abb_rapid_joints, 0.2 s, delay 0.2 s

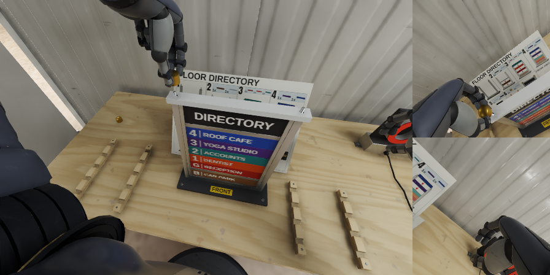R joints 103 76 -97 132 44 -57 57, 526 -266 234, 41 -3 -91, 90 20 39, 24, tips 15 27 124, 24 66 125, 7 67 125, -10 40 67, -21 39 59. L joints 137 55 -83 130 103 -105 86, 357 195 386, 0 0 -100, -98 -20 0, 19, tips 15 -28 124, 24 -62 125, 6 -61 125, -10 -43 56, -22 -42 51. Torso joints 576. Base. Head 23 50. Camera 121 30 543, 59 25 -76, 39 -92 0
T_ROB_R: MoveAbsJ [103.3,76.2,-96.6,132.2,44.5,-57.3,57.4], vmax, fine, tool0;
T_ROB_R: g_MoveTo 24.1;
T_ROB_R: Set_thumb [15.0,27.1,124.2];
T_ROB_R: Set_index [24.1,65.9,124.9];
T_ROB_R: Set_middle [6.6,66.6,125.0];
T_ROB_R: Set_ring [-9.9,39.7,66.6];
T_ROB_R: Set_little [-21.4,39.2,59.3];
T_ROB_L: MoveAbsJ [136.9,54.6,-82.5,130.1,103.3,-104.9,85.8], vmax, fine, tool0;
T_ROB_L: g_MoveTo 18.6;
T_ROB_L: Set_thumb [15.2,-28.1,124.1];
T_ROB_L: Set_index [23.5,-61.7,125.4];
T_ROB_L: Set_middle [5.9,-61.5,125.2];
T_ROB_L: Set_ring [-10.1,-42.7,55.7];
T_ROB_L: Set_little [-21.8,-42.0,50.8];
Set_torso [576.0];
Set_base [0.0,0.0,0.0];
Set_head [23.0,49.7];

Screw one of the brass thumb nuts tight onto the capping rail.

T_ROB_R: g_MoveTo 24.0;
T_ROB_R: Set_thumb [14.9,27.2,124.1];
T_ROB_R: Set_ring [-10.3,39.4,66.3];
T_ROB_R: Set_little [-21.3,39.2,59.4];
T_ROB_L: MoveAbsJ [136.1,55.1,-82.7,131.1,102.9,-104.4,86.4], vmax, fine, tool0;
T_ROB_L: g_MoveTo 3.9;
T_ROB_L: Set_thumb [16.0,-43.2,119.9];
T_ROB_L: Set_index [22.6,-56.2,123.8];
T_ROB_L: Set_middle [5.6,-51.4,121.1];
T_ROB_L: Set_ring [-10.0,-42.7,55.5];
T_ROB_L: Set_little [-21.4,-41.7,51.1];
